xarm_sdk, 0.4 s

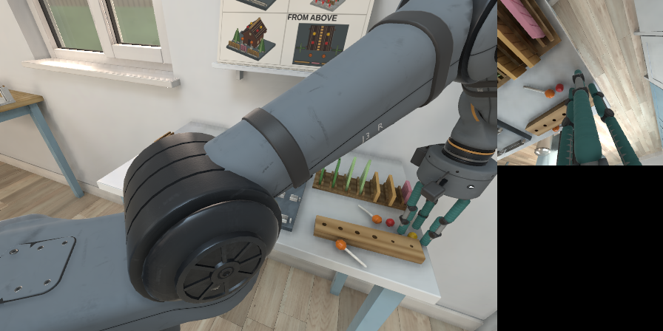R 505 -442 844, 0 0 -100, 17 -99 0, 37. Base. Camera 48 -207 1248, 77 29 -56, 36 -93 1
arm.set_servo_cartesian([504.8, -441.8, 844.3, 179.9, 0.0, 9.6])
arm.set_gripper_position(244)
base.move(0.0, 0.0, 0.0)

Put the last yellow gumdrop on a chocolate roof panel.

arm.set_servo_cartesian([505.0, -441.9, 843.6, 179.9, 0.0, 9.6])
arm.set_gripper_position(125)
base.move(0.0, -0.1, 0.0)
